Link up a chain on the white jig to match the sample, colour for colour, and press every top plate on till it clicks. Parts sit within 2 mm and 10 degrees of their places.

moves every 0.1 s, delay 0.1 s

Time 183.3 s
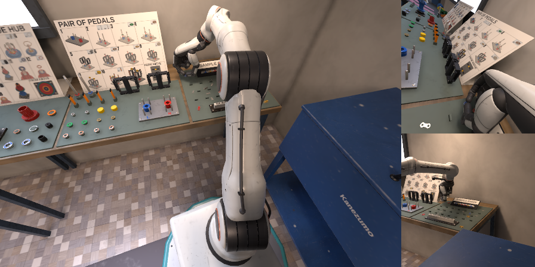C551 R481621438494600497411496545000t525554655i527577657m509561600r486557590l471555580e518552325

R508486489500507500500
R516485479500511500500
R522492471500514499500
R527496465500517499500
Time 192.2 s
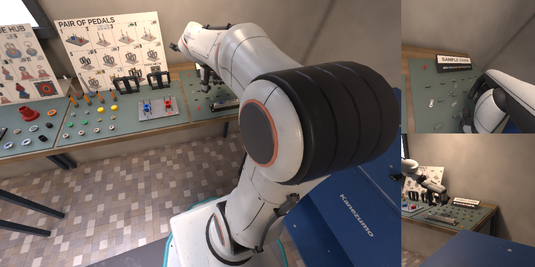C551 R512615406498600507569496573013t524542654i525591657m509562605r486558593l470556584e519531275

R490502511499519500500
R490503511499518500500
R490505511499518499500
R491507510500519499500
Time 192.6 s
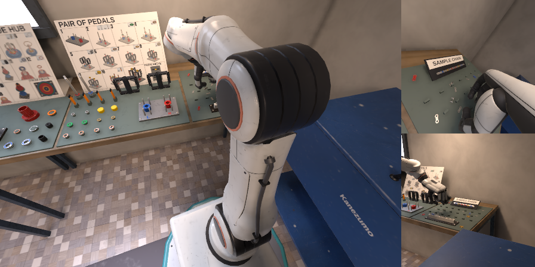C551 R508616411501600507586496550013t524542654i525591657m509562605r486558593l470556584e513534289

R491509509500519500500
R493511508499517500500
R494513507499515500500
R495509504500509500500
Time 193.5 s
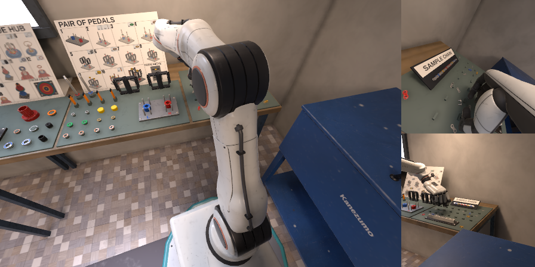C551 R505622415503600506597496523013t524542654i525591657m509562605r486558593l470556584e507540303

R500505506
R501508509
R501510509
R500512506
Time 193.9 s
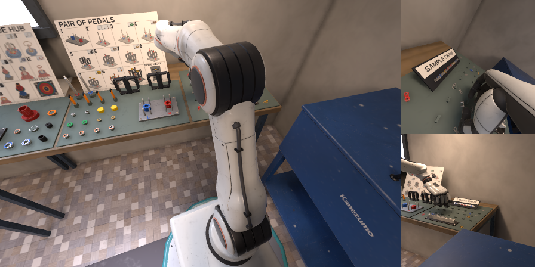C551 R506624419503600506597496523015t524541654i525593657m509562605r486558593l470556584e506542307

R500511502
R500509500
R500506499
R499503499
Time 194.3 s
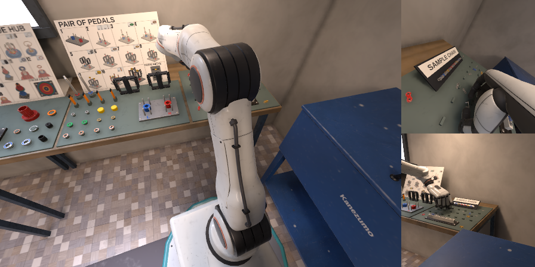C551 R506628420503600506597496523015t524541654i525593657m509562605r486558593l470556584e505542308

R499501499
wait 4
R500500499
hold
R500500498
hold
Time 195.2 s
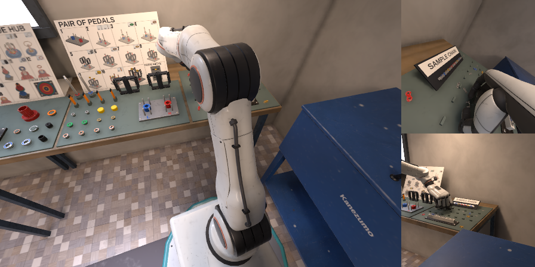C551 R506629420502600506597496523015t524541654i525593657m509562605r486558593l470556584e506542308

hold
hold
Rt500505500i500495500
Rt500506500
Ri500495500
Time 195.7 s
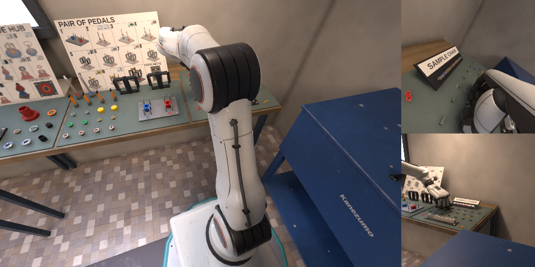C551 R506629420502600506597496523010t524545654i525590657m509562605r486558593l470556584e506542307

Ri501495500
Ri501495500
Rt500501500i501495500
Rt500503500i500495500
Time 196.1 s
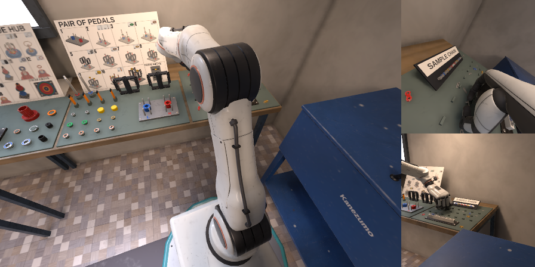C551 R506629420502600506597496523004t525547654i526584657m509562605r486558593l470556584e506542308

Rt500504500i500495500
Rt500500499i500499499
Rt501502498i501497498m500500497r499500497l500500498
Rt501505498i501495498m500500495r499500496l500500496
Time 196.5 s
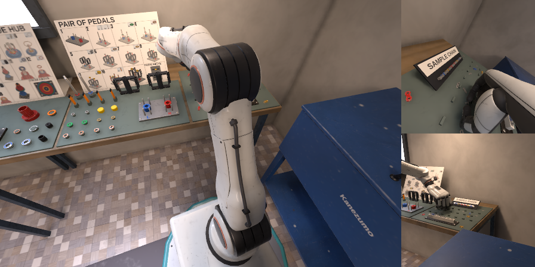C551 R506629420502600506597496523002t525548654i526581656m509562604r486558593l470556584e506542308

Rt500504499r500500496
Rt499500501i499500501m500500504r500500503l500500503
Rt499503501i500497501
Ri500496501
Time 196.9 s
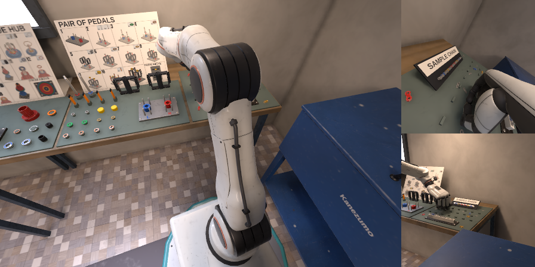C551 R506629420502600506597496523000t524551654i526578657m509561605r486557593l470556584e506542308

Rt500505500
Rt500501500i500499499
Ri500498498m499500500l500500498
hold
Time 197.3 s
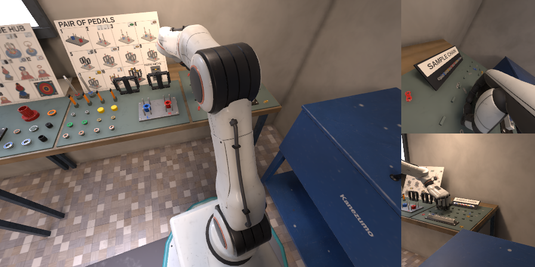C551 R506629420502600506597496523000t524553655i526577657m509562605r486557594l469556584e506542307

hold
Ri500499500l501500498
Rt501502499
hold
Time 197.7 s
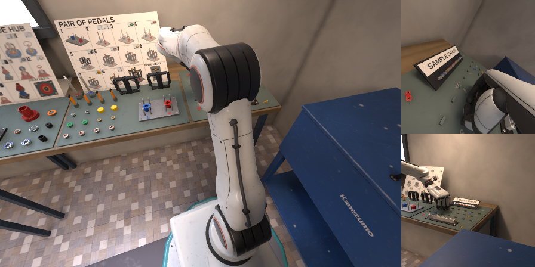C551 R506629420502600506597496523000t524552655i526577657m509561605r486557594l470556582e506542308

hold
hold
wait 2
R499500502
R497500506
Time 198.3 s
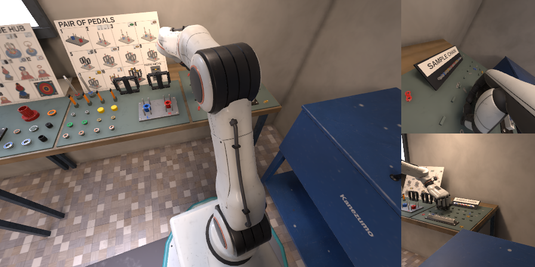C551 R506629420502600506597496523000t524553655i526577657m509561605r486557594l470556582e505542308

R494500507
R490500505
R488501501
R488501498
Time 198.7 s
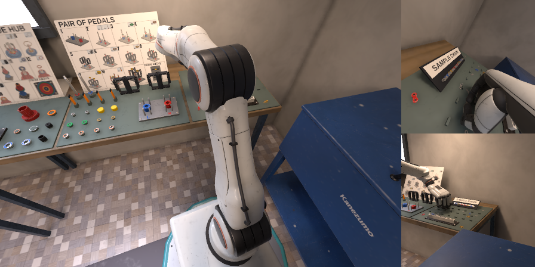C551 R503629423503600506597496523000t525553655i526577657m509561605r486557594l470556582e504544311

R490500497
R492500498l500499499
hold
hold
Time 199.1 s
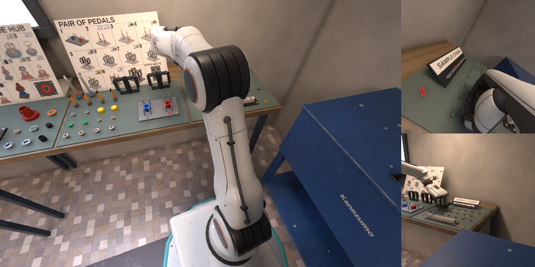C551 R499629422503600506597496523000t525553655i526577657m509561605r486557594l469555581e502545311

Rl501500499
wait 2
Rt500501500i500499500l499500500
Rt500499500i500501500
Rt500498500i500502500
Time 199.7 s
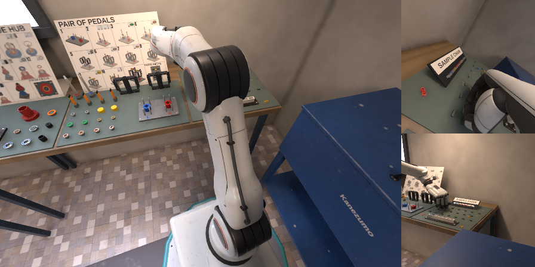C551 R499629422503600506597496523000t524553655i526577657m509561605r486557594l469555580e503545311

Rt500497500i500503500l501500500
Rt500496500i500506500l501500501
Rt500495500i499508500l501500502
Rt500498500l501500502
